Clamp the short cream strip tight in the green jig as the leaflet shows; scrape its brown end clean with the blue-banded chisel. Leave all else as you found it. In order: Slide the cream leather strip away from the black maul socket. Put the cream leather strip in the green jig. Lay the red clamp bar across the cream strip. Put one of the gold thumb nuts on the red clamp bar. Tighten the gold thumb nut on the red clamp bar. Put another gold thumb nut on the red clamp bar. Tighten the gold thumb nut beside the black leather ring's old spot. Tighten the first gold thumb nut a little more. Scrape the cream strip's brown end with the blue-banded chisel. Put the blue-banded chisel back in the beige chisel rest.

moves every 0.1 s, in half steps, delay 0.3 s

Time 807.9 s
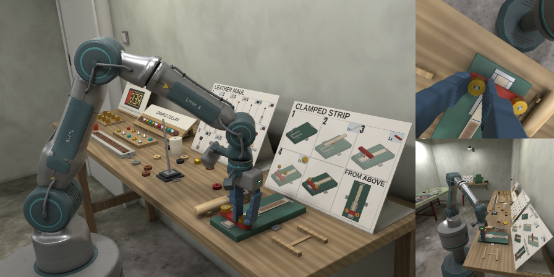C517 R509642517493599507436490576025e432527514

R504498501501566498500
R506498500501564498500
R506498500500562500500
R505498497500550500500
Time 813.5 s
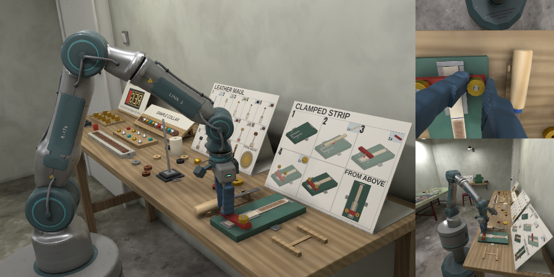C517 R499642535498600509485491598027e422523520

R506498496501564498500
R506498496499560497500
R503498497500550500500
R501498496500538500500
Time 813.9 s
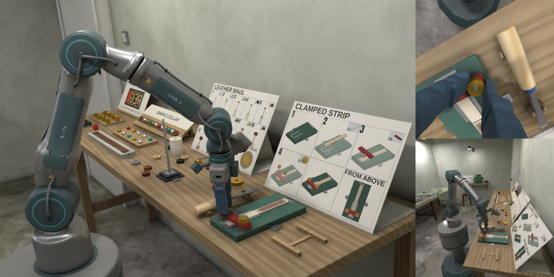C517 R500642535503600510532490594025e421522520

R499498496500522500500
hold
hold
R499498502500500500510
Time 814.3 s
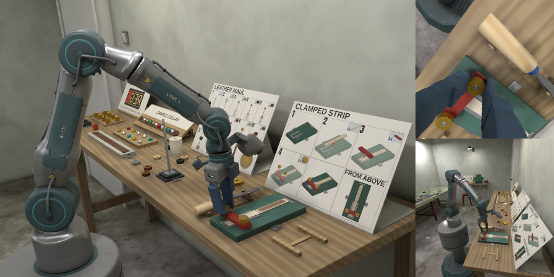C517 R501642535505600508556490582026e421522520

R501494504
R502472507
R501450511498492499511
R493450521496460501500
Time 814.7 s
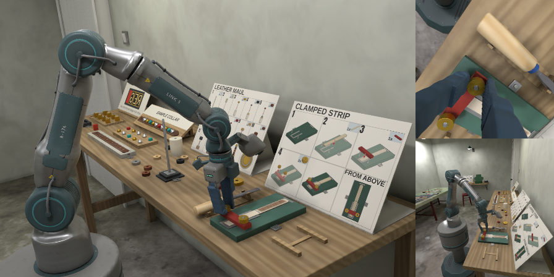C517 R501642535505600508556490582028e421522520

R486464531495426503503
R482482536493410502500
R480492538493406502500
R480498536494410500500
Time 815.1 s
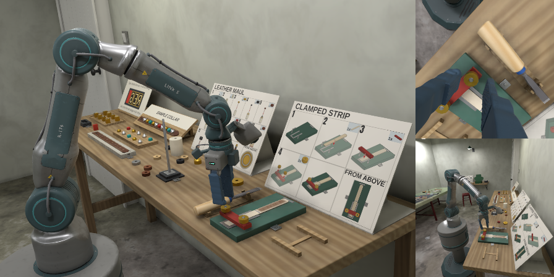C517 R501633539502600507531493595042e418521521

R483498532494416498504
R486498525496434499500
R488498517496454499500
R493498508498476499500
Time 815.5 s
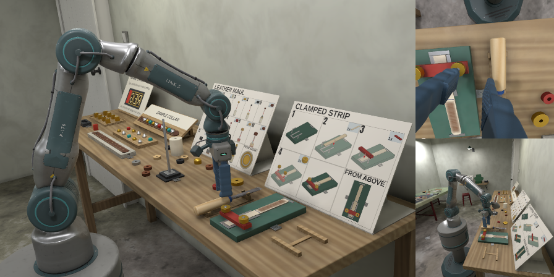C517 R497633547500600501465499594046e417521524

R496496505500492500500
hold
R498498499
hold
